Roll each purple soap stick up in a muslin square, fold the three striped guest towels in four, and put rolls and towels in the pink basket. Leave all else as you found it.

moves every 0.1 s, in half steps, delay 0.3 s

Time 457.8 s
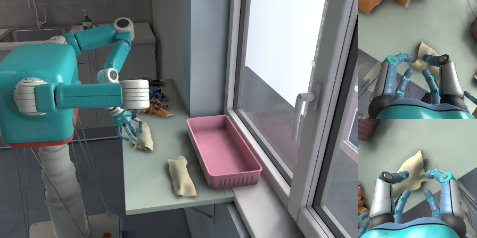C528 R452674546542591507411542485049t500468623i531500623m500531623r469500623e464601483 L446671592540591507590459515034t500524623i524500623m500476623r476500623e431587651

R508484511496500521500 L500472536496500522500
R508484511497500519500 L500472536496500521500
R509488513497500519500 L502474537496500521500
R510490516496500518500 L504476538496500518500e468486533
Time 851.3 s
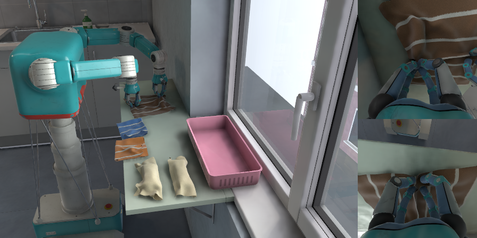C528 R437689649500600500549500587016t500486623i517500623m500516623r485500623e441612580 L474680659501600500451500413005t500511621i501500623m500493622r489500621e425611711

Rt500501500i495500500r505500500
Rt500499499i494500499m500493499r506500499
Ri494500500m500497499r502500499
Ri494500499
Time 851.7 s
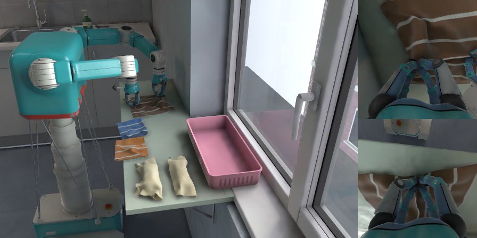C528 R437689649500600500549500587009t500490624i513500624m500512624r490500624e441612580 L474680659500600500451500413005t500511621i501500623m500493622r489500621e425611711

Ri494500500
Rt500503499i495500497m500493497r506500497
R497502496t500511494i483500489m500481489r518500489e499496502
R497494496t500519489i474500480m500471480r528500480 L500496500
R498484499t500521486i470500476m500468475r531500475
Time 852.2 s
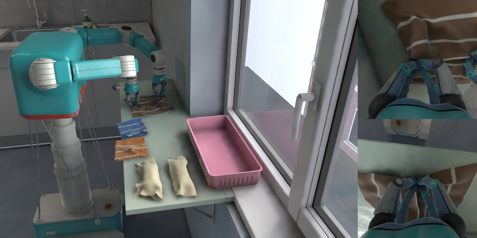C528 R437689649500600501549499587010t500488623i509500624m500512624r491500624e441612580 L474680659500600500451500413005t500511621i501500623m500493622r489500621e425611711

R498472499t500521486 L500494500
R498466499 L502492501
R500464500 L502492501
R497470501
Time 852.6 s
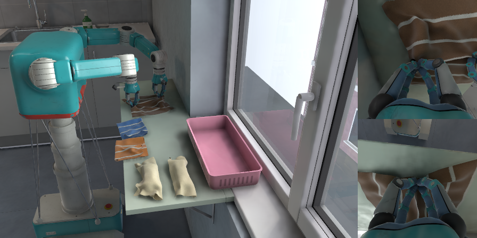C528 R436687649500600500549500587007t500490623i507500623m500510623r493500623e441610580 L474680659500600500451500413005t500511621i501500623m500493622r489500621e425611711

R497478501 L500494500
R498486499
hold
L500498500
